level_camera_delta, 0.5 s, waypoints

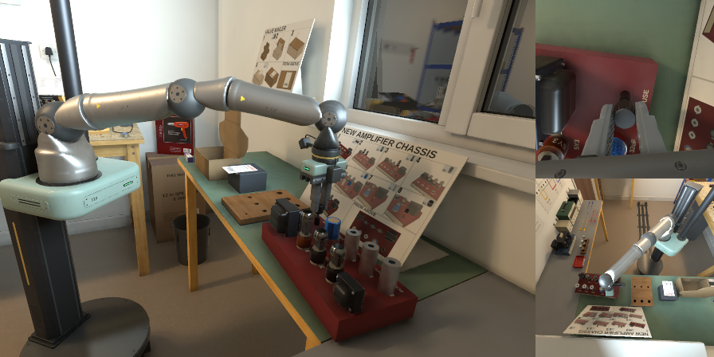R 149 306 693, 0 100 0, 82 0 57, 21. Base. Camera 411, 2 33 94, 100 -6 0

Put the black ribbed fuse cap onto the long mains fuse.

R499512501500500500495 B500500500
